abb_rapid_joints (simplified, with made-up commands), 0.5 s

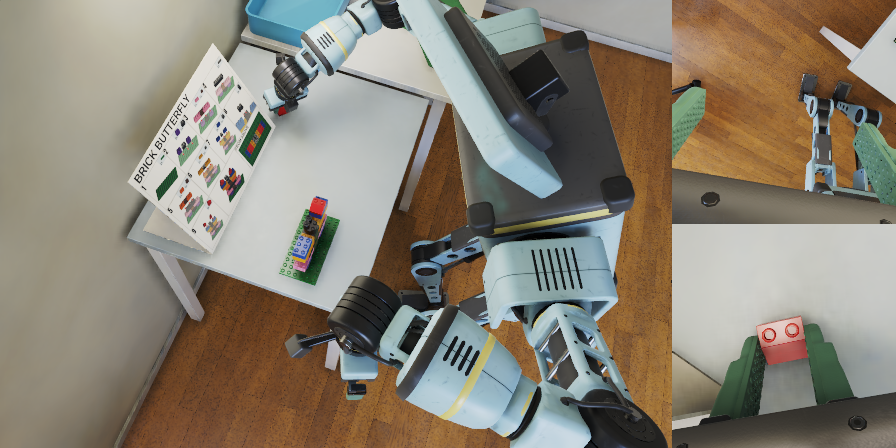R joints 90 58 -92 89 -124 72 104, 523 -448 764, 15 -31 -94, -89 -45 1, 30. L joints 15 127 28 112 130 -90 34, 385 355 1176, 0 0 -100, 0 -100 0, 110. Torso joints 428. Base. Camera 458 553 2023, -6 -45 -89, -100 2 5
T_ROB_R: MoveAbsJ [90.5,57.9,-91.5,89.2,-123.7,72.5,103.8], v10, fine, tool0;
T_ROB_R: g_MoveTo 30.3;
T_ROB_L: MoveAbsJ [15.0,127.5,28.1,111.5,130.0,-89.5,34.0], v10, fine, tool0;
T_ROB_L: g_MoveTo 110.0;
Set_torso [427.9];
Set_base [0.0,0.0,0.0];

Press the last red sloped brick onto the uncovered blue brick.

T_ROB_R: MoveAbsJ [94.7,59.8,-89.9,103.6,-124.2,77.5,95.3], v200, fine, tool0;
T_ROB_R: g_MoveTo 17.3;
